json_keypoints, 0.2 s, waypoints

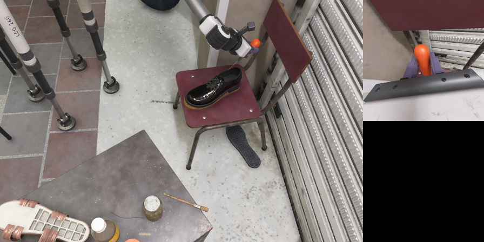R 799 430 578, 30 77 -57, 93 -37 -1, 31. Camera 1094 -413 1388, -31 42 -86, 77 63 3
{"arm": {"points": [763.1, 338.2, 646.3, 775.0, 439.7, 578.4, 822.5, 420.9, 577.8]}}

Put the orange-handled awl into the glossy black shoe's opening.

{"arm": {"points": [765.1, 340.7, 638.9, 790.4, 436.8, 570.8, 809.2, 429.8, 570.9]}}
